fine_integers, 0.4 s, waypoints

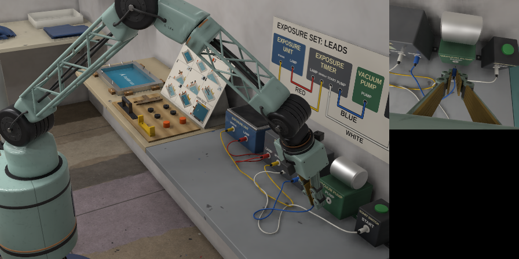R 710 -698 63, 41 0 -91, 0 -100 0, 14. Base. Camera -151 -1519 886, 43 78 -46, 88 -48 0
70980,-69774,6310,-30661,13,-6618,1354,0,0,0

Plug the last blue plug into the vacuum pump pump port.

71698,-69710,6010,-30711,20,-6693,42,0,0,0
